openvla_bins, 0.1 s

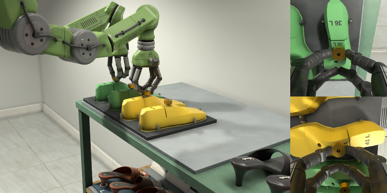R -2 -24 1333, -3 94 35, -91 12 -41, 19, tips 19 -17 146, 18 18 146, -18 5 141, -18 -5 142. L -103 -81 1516, 6 94 32, -50 -25 83, 19, tips 19 17 146, 18 -18 146, -18 -5 142, -18 6 142. Base. Camera 474, 0 -96 -29

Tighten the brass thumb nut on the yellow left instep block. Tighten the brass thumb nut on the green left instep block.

131 128 128 128 171 142 9 128 127 129 128 130 129 128 130 129 128 126 129 128 129 124 127 171 142 9 128 129 129 128 128 128 128 127 129 128 129 129 128 128 128
